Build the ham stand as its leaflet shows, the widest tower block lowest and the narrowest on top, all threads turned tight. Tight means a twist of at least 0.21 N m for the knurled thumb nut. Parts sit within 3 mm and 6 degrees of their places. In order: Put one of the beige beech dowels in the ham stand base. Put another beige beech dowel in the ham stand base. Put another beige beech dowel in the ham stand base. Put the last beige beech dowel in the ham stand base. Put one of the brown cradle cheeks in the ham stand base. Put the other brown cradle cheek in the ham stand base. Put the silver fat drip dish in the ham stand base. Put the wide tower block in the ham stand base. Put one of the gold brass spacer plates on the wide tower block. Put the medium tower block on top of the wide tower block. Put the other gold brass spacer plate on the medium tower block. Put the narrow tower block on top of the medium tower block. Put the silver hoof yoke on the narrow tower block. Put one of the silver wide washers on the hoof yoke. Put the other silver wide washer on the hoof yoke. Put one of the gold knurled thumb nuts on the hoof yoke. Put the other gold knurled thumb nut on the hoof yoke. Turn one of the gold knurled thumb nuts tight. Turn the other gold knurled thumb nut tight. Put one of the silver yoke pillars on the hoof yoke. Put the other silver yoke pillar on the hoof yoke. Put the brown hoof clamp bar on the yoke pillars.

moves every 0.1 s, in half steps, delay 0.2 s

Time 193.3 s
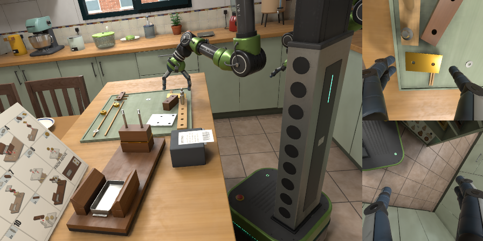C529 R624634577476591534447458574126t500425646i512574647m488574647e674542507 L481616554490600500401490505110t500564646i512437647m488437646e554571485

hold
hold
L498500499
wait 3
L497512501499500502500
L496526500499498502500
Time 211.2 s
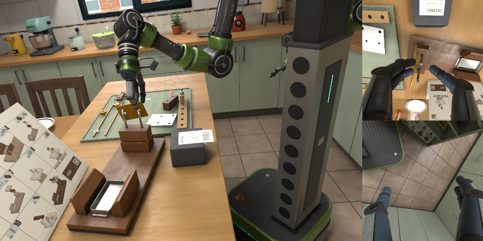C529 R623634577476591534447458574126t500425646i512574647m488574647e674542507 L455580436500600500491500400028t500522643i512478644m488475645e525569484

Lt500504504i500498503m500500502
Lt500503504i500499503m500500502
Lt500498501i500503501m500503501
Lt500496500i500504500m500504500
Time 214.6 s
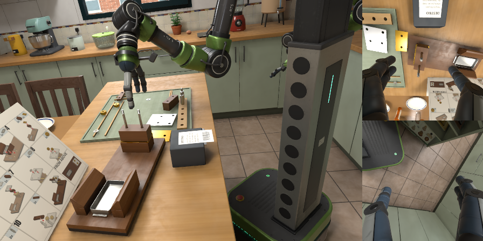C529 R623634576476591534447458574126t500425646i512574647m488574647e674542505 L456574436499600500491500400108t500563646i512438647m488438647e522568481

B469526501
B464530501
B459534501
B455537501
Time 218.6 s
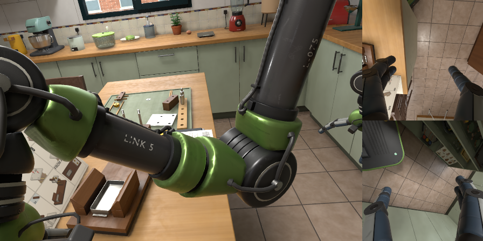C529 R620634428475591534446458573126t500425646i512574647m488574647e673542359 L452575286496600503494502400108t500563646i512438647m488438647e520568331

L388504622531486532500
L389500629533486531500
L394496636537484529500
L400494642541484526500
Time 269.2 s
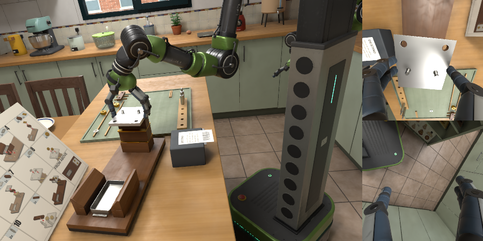C529 R627634576476591535448458574126t500425646i512574647m488574647e677542505 L447590436501600502402501518098t500557645i512442646m488442646e528568478

Lt500492501i500506501m500506501
Lt500501500i500499500m500499500
Lt500502500i500498500m500498500
L502498501t500503500i500497500m500497500
L501494503t500504500i500496500m500496500
L501482503t500507500i500495500m500494500
L501466503t500505500m500497500
L502446501
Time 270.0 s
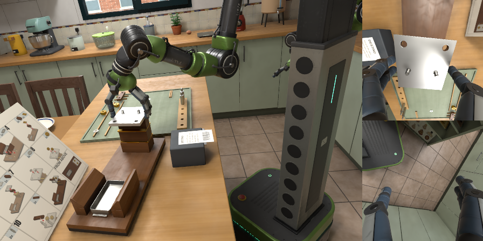C529 R627634576476591535448458574126t500425646i512574647m488574647e677542505 L447590436501600502402501518105t500561645i512439646m488439646e528568478

L502432501
L502430501t500499500
L502440501
L502460501
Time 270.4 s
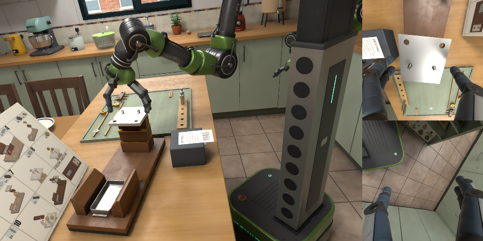C529 R627634576476591535448458574126t500425646i512574647m488574647e677542505 L447583436501600501402500518114t500566645i512435646m488436646e526567477

hold
hold
hold
hold
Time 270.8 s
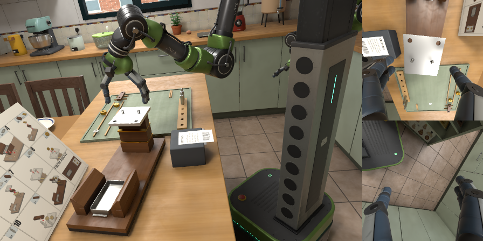C529 R627634576476591535448458574126t500425646i512574647m488574647e677542505 L447576436501600501402500518113t500565645i512435646m488436646e523566475

hold
Lt500501500m500499500
Lt500503501i500497501m500497501
Lt500507501i500494501m500494501
Lt500507500i500493500m500492500
Lt500506500i500494500
hold
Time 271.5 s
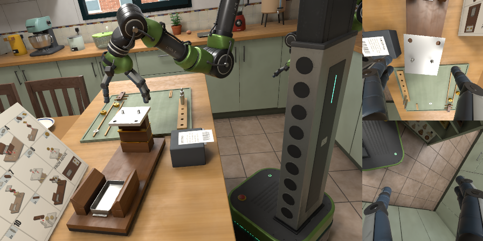C529 R627634576476591535448458574126t500425646i512574647m488574647e677542505 L447576436501600502402501518123t500570646i512430647m488431647e523566475

Lt500502500
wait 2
L495498509t500492500i500509500m500509500
L487498516t500488500i500512500m500512500
L474498527t500489500i500511500m500511500
L462500537t500489499i500511499m500511499
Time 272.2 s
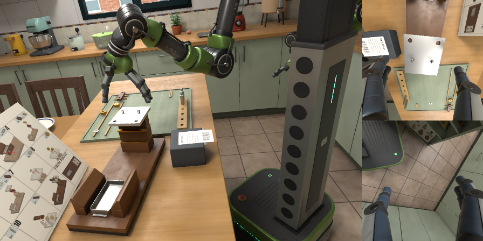C529 R627634576476591535448458574126t500425646i512574647m488574647e677542505 L447576436501600502402501518126t500575646i512426647m488426647e523566475

L450500548t500489500i500511500m500511500
L440502557t500489500i500511500m500511500
L432504564t500488500i500512500m500512500
L427506570t500489498i500512497m500512496
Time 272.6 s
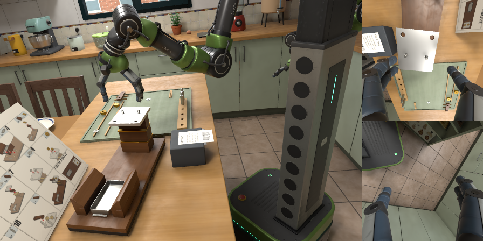C529 R627634576476591535448458574126t500425646i512574647m488574647e677542505 L442576441501600502402501518097t500558646i512443647m488444647e521565476

L423510572499500502500t500489494i500512493m500512492
L420512573t500488487i500513486m500513485
L422518574t500488486i500512487m500512488
L422522574t500489490i500510491m500511492
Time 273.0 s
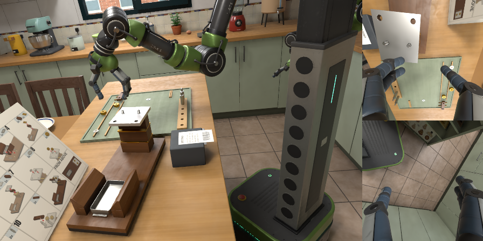C529 R627634576476591535448458574126t500425646i512574647m488574647e677542505 L431577450501600501402501518068t500544644i512458644m488459643e516564478

L423526572t500489495i500510496m500510497
L424530571499500502500t500498499i500499499m500499499
L425536569t500494497i500504498m500504498
L428542568t500496500i500504500m500504500
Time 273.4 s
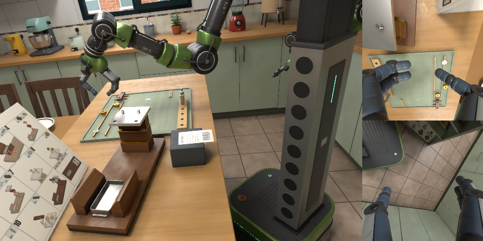C529 R627634576476591534448458574126t500425646i512574647m488574647e677542505 L419580462501600501402501518040t500530630i512472631m488473631e510562481

L431550565t500494498i500505499m500505499
L436556561499500502500t500490495i500508497m500508497
L440566557t500498500i500501500m500501500
L446572551t500495498i500504499m500504499
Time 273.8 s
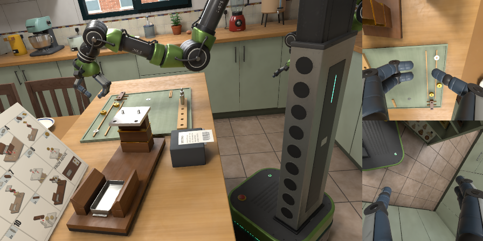C529 R627634576476591534448458574126t500425646i512574647m488574647e677542505 L408587472501600501402501518030t500524629i512476630m488477630e504560484

L453582545t500504503i500498502m500498502
L461588538
L471590530
L480590521
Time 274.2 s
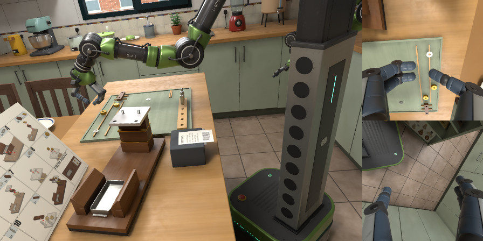C529 R627634576476591534448458574126t500425646i512574647m488574647e677542505 L399597480501600500402501518022t500519627i512480629m488481629e500557487

L488580514
L493570510
L497554505499500502500
L499540502
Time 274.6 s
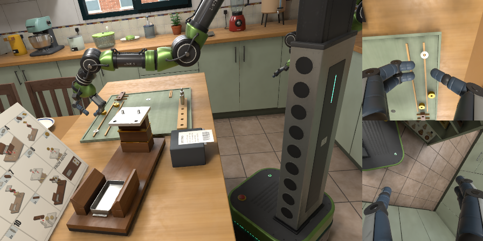C529 R627634576476591534448458574126t500425646i512574647m488574647e677542505 L395610484501600500402501518027t500523629i512478630m488479630e497556489

L502524501
hold
hold
hold
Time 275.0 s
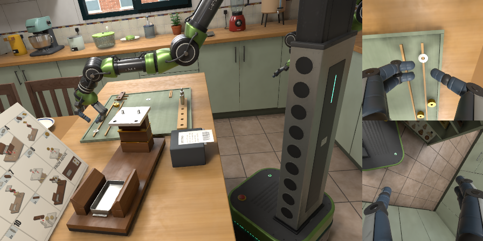C529 R627634576476591534448458574126t500425646i512574647m488574647e677542505 L394618485501600500402501518027t500523629i512478631m488479630e497555489

hold
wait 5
L501518498
L501538498499502502500
L501552498
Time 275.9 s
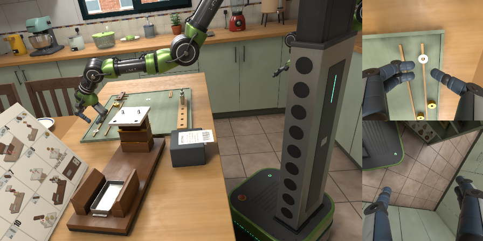C529 R627634576476591534448458574126t500425646i512574647m488574647e677542505 L394619485500600500402500518027t500523629i512478631m488479630e497555489

L503554499
L503540499
hold
hold
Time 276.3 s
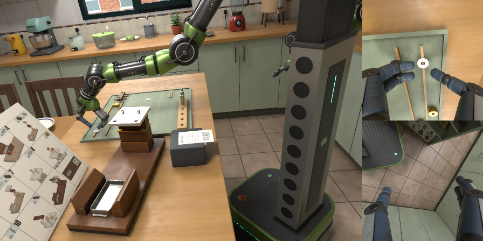C529 R627634576476591534448458574126t500425646i512574647m488574647e677542505 L394626484500600500402500519027t500523629i512478631m488479630e496555489

hold
hold
Lt500496500i500504500m500504500
Lt500495500i500505500m500505500
Li500505500m500505500
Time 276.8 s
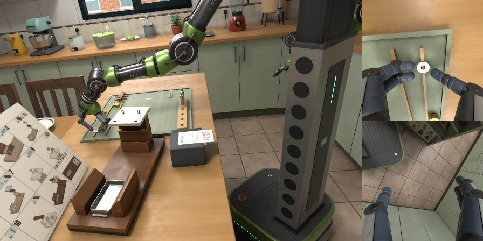C529 R627634576476591534448458574126t500425646i512574647m488574647e677542505 L394629484500600500402500519027t500523629i512478631m488479630e495554489

Lt500495500i500505500m500505500
Lt500495500i500505500m500505500
Lt500495500i500505500m500505500
Lt500498500i500502500m500505500
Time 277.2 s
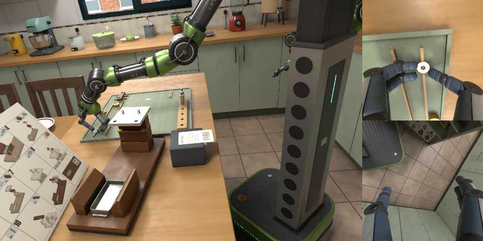C529 R627634576476591534448458574126t500425646i512574647m488574647e677542505 L394629484500600500402500519017t500518629i512483631m488484631e495554489

Lt500501500i500499500m500505500
Lm500505500
Li500499500m500505500
Lm500505500
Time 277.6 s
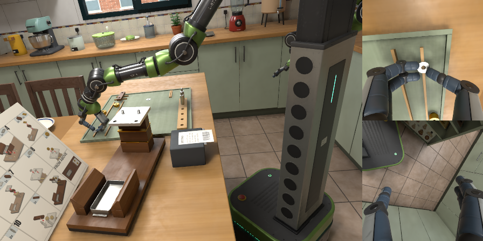C529 R627634576476591534448458574126t500425646i512574647m488574647e677542505 L394629484500600500402500519010t500515629i512486631m488490631e495554489

Lt500498499i500502499m500500499
Lt500497500i500504500m500502500
Lt500495500i500505500m500501500
Lt500499500i500501500
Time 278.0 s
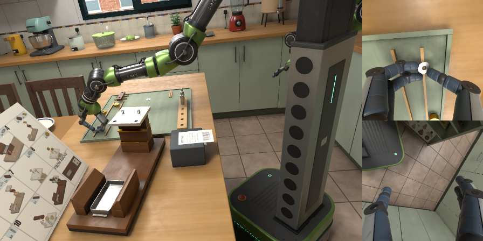C529 R627634576476591534448458574126t500425646i512574647m488574647e677542505 L394629484500600500402500519009t500516629i512485631m488494631e495554489

Lt500498498i500502498m500501499
Lt500497497
Lt500496497i500504498m500503498
Lt500496498
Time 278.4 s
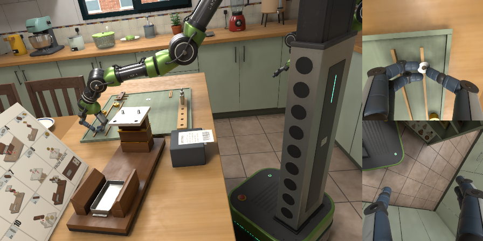C529 R627634576476591534448458574126t500425646i512574647m488574647e677542505 L394629484500600500402500519007t500515630i512486631m488495631e495554489

Lt500497499i500503500m500502500
Lt500499500i500501500m500499501
Lt500501500i500499500m500497501
Lt500503499i500498499m500496500
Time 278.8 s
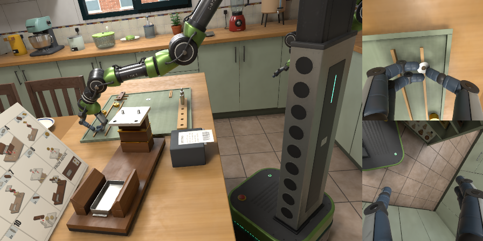C529 R627634576476591534448458574126t500425646i512574647m488574647e677542505 L394629484500600500402500519005t500514629i512486630m488497629e495554489

Lt500504499i500496499m500495500
Lt500505500i500495500m500494500
Lt500504501i500495501m500487501
Li500498501m500488501
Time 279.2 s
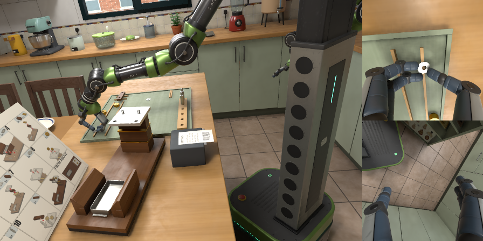C529 R627634576476591534448458574126t500425646i512574647m488574647e677542505 L394629484500600500402500519010t500517629i512484630m488494630e495554489

Li500499500
Lt500501500
hold
hold
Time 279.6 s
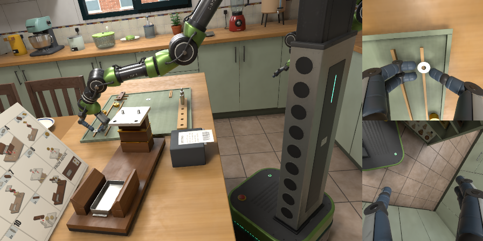C529 R627634576476591534448458574126t500425646i512574647m488574647e677542505 L394629484500600500402500519022t500520630i512480631m488482631e495554489

hold
L500496500
L499496502
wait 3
Lt500496500i500504500m500504500
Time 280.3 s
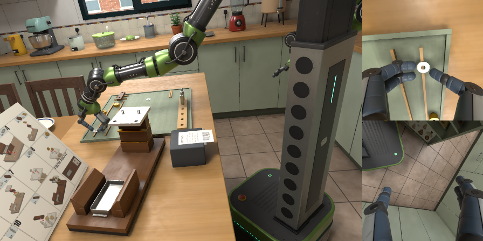C529 R627634576476591534448458574126t500425646i512574647m488574647e677542505 L394629484500600500402500519024t500521630i512480630m488480631e495554489

Lt500495500i500505500m500505500
Lt500495500m500505500
Lt500495500i500505500m500505500
Lt500495500i500505500m500505500
Lt500495500i500505500m500505500
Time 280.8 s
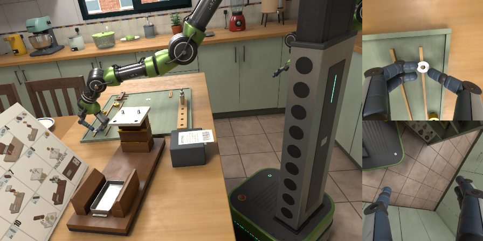C529 R627634576476591534448458574126t500425646i512574647m488574647e677542505 L393629484500600500402500519015t500517630i512484630m488484631e495554489

Lt500500499i500499500m500505500
Lt500500499m500505500
Li500500499m500505500
Lt500499499m500500499
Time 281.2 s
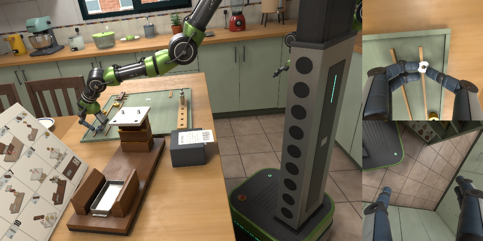C529 R627634576476591534448458574126t500425646i512574647m488574647e677542505 L393629484500600500402500519009t500514631i512486631m488490631e495554489

Lt500497498i500503499m500500498
Lt500496498m500500499
hold
Lm500501500
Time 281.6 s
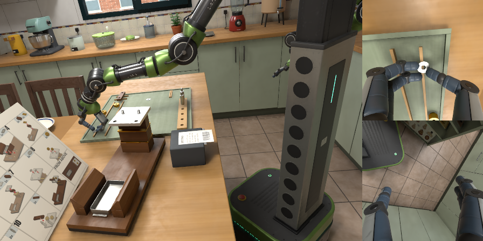C529 R627634576476591534448458574126t500425646i512574647m488574647e677542505 L393629484500600500402500519008t500514629i512485630m488493630e495554489

hold
hold
L502490501i500504498
L502480501
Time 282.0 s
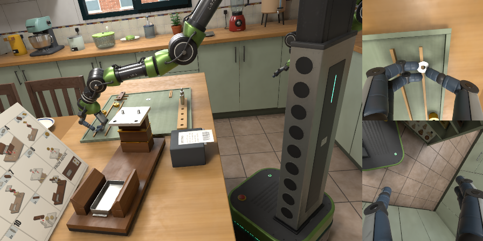C529 R627634576476591534448458574126t500425646i512574647m488574647e677542505 L393629484500600500402500519007t500514629i512485631m488493630e495554489

L502470501
L503458499
L506436497
L511410492
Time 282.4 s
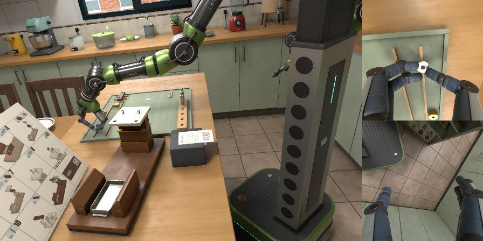C529 R627634576476591534448458574126t500425646i512574647m488574647e677542505 L393627485500600500402500519007t500514629i512485631m488493630e496554489

L522380484
L535360473
L552350457499500502500
L569354442
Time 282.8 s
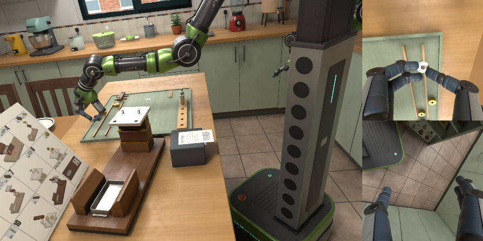C529 R627634576476591534448458574126t500425646i512574647m488574647e677542505 L394616484499600500402499519007t500514629i512485631m488493630e498556489

L585368425499500502500
L598384414499500502500
L610402404499500502500
L619420396499500502500
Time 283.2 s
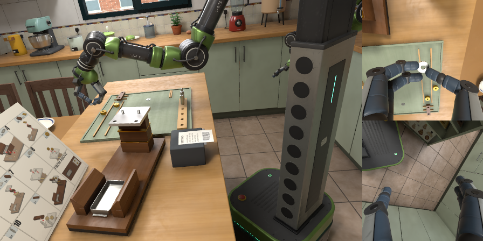C529 R627634576476591534448458574126t500425646i512574647m488574647e677542505 L404592474497600499402498519007t500514629i512485631m488493629e504560486

L626440390499500502500
L628456387498500504500
L623478391
L614494400499500502500
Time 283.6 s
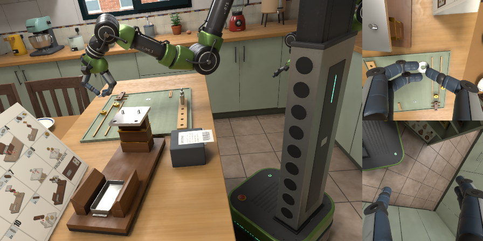C529 R627634576476591534448458574126t500425646i512574647m488574647e677542505 L421580458496600499402496519007t500514629i512485631m488493629e513563482

L592510420499500502500
L567520443
L540518467
hold
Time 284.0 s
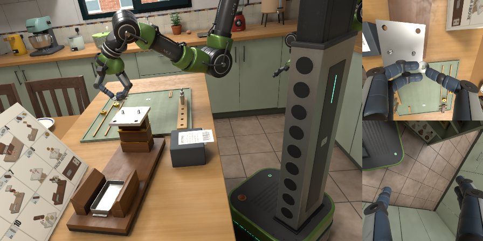C529 R627634576476591535448458574126t500425646i512574647m488574647e677542505 L436578445494600499402494519007t500514629i512485631m488493629e522566478

hold
hold
L502500501
hold
hold
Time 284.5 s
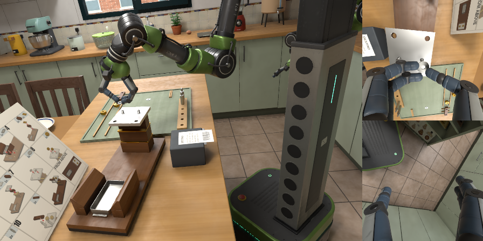C529 R627634576476591534448458574126t500425646i512574647m488574647e677542505 L441581440494600498402494519007t500514629i512485631m488493629e526567478

hold
hold
L501500503
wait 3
L503510504
L502522505t500498500
L503532506
L502532505
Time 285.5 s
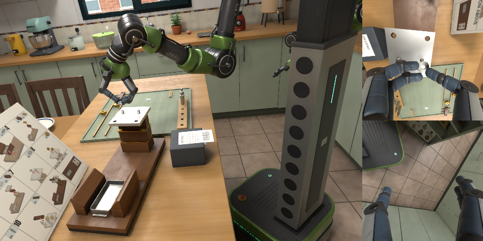C529 R627634576476591535448458574126t500425646i512574647m488574647e677542505 L441581440494600498402494519007t500514629i512485631m488493629e526568479

L503528504t500497499i500505498
L503526504
L502526501
L502528501
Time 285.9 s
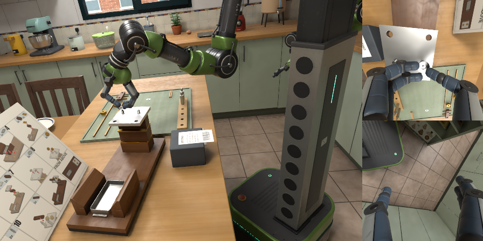C529 R627634576476591534448458574126t500425646i512574647m488574647e677542505 L441586441494600498402494519007t500514630i512486630m488493629e528568480

L501522503
L501512503t500496498m500501500
hold
hold
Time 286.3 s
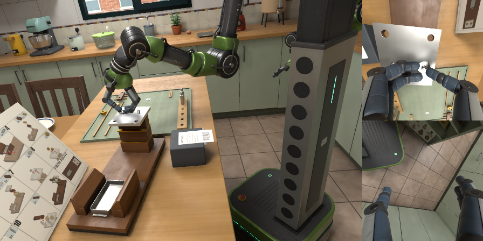C529 R627634576476591535448458574126t500425646i512574647m488574647e677542505 L441590441494600498402494519007t500514631i512486630m488493629e529569481

Lt500497498i500503499
Lt500499500i500501500
L501500503t500501500i500499500m500499500
Lt500503500i500498500m500497500
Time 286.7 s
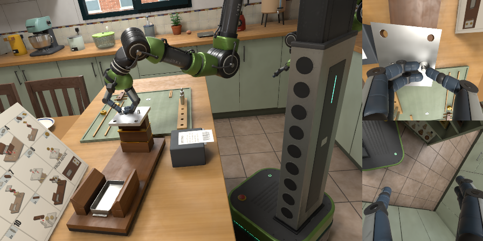C529 R627634576476591534448458574126t500425646i512574647m488574647e677542505 L441591441493600498402494519007t500514630i512486630m488494629e529569481

L502498501t500504500i500497499m500495500
L502494501500502500500t500506500i500495499m500494500
L501478503t500510500i500492500m500487501
L502462508500504500500t500507500i500495501m500488501
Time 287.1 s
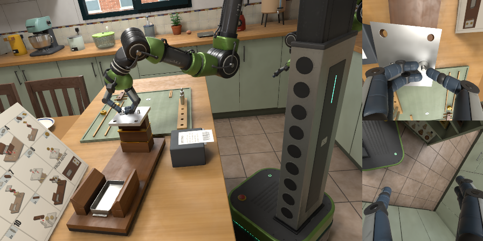C529 R627634576476591535448458574126t500425646i512574647m488574647e677542505 L441591441494600498402494519010t500516630i512484630m488492629e529569481

L501456532500514500500t500504500
L502460564500528500500t500500499
L501470605501546498500t500499500
L503478640501562498500
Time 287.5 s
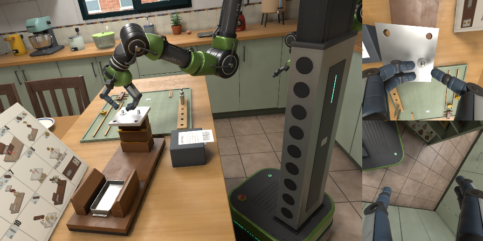C529 R627634576476591535448458574126t500425646i512574647m488574647e677542505 L441588441494600498402494520027t500524630i512478631m488481630e528568480

L502488662500572496500
L502496675500578496500
L502502680500580496500
L503506683502580496500
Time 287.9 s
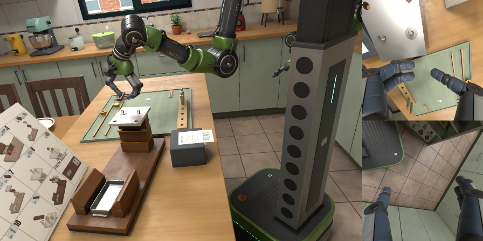C529 R627634576476591535448458574126t500425646i512574647m488574647e677542505 L441583460494600500412495546028t500523630i512478631m488478630e529569484

L504512681501580498500
L504518681501580498500
L504524681499582497500
L504530681499580497500
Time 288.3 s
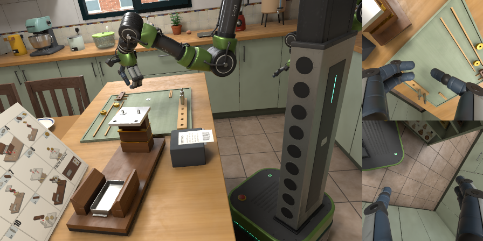C529 R627634576476591534448458574126t500425646i512574647m488574647e677542505 L441584487496600501438497578028t500523630i512478631m488478630e529569489

L503536678499580497500
L503544678499578497500
L503554674501578498500
L502564671501576498500
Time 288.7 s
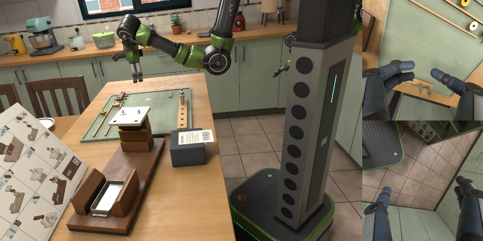C529 R627634576476591534448458574126t500425646i512574647m488574647e677542505 L442588514498600501475499597028t500523630i512478631m488478630e526569494

L504578663501572498500
L503592651500568500500
L504608629500556500500
L503616601500544500500
